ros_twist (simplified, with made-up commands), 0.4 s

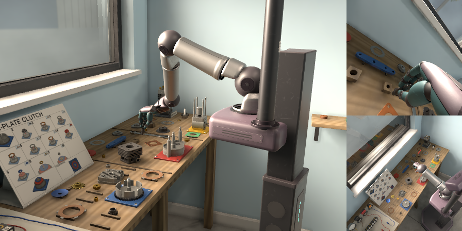R 672 -120 103, 31 -6 -95, 95 2 31, 5, tips 15 37 124, 22 56 125, 4 58 125, -13 52 121, -28 54 109. Base. Camera -424 1196 618, 55 -79 -26, -82 -57 1

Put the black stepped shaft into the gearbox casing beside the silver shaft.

twist: {linear: {x: -0.237, y: -0.036, z: 0.006}, angular: {x: -0.33, y: -0.14, z: 0.51}}
gripper: {position: 0.000}
thumb: {thumb_x: 0.000, thumb_y: 0.003, thumb_z: 0.000}
index: {index_x: -0.001, index_y: 0.003, index_z: 0.000}
middle: {middle_x: -0.002, middle_y: 0.002, middle_z: 0.000}
ring: {ring_x: 0.000, ring_y: 0.000, ring_z: 0.000}
little: {little_x: 0.000, little_y: 0.000, little_z: 0.000}
cmd_vel: {linear: {x: 0.000, y: 0.000}, angular: {z: 0.000}}
